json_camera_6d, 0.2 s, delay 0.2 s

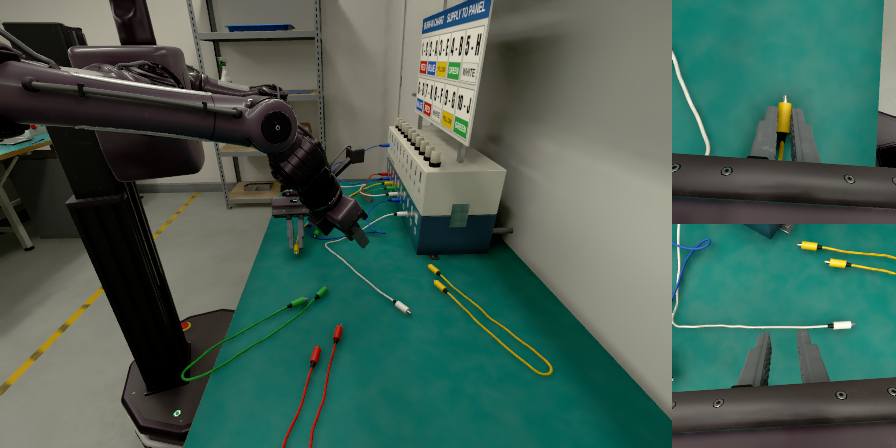R 40 26 623, 47 56 69, 61 36 -71, 24. L -100 52 816, 6 99 -13, -100 6 -5, 11. Base. Camera 449, -2 -89 -46
{"right": {"position": [0.040, 0.026, 0.623], "rotation": [0.639, -0.750, 0.172, 0.610, 0.358, -0.707], "gripper": 0.024}, "left": {"position": [-0.100, 0.052, 0.816], "rotation": [0.045, -0.135, -0.990, -0.997, 0.055, -0.053], "gripper": 0.011}, "base": [0.000, 0.000, 0.000]}

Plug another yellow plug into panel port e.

{"right": {"position": [0.040, 0.026, 0.623], "rotation": [0.639, -0.750, 0.171, 0.610, 0.358, -0.707], "gripper": 0.024}, "left": {"position": [-0.077, -0.020, 0.811], "rotation": [0.182, -0.148, -0.972, -0.971, 0.130, -0.201], "gripper": 0.000}, "base": [0.000, 0.000, 0.000]}
